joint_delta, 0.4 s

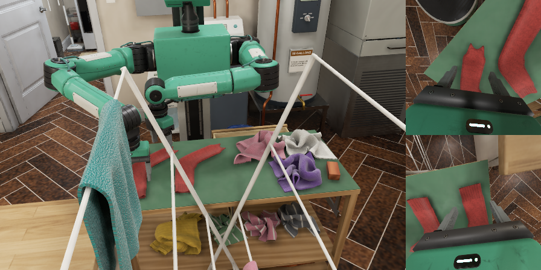R joints 103 36 -106 82 -79 83 -136, 682 -237 889, 0 -1 -100, 0 -100 1, 78. L joints 96 -2 -92 86 -84 88 -146, 505 -153 894, -1 -1 -100, 81 59 -1, 78. Torso joints 515. Base. Camera 1498 -81 1531, -85 7 -53, 10 99 -4

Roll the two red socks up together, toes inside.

R481496477500490462502500 L474497477500474475503500
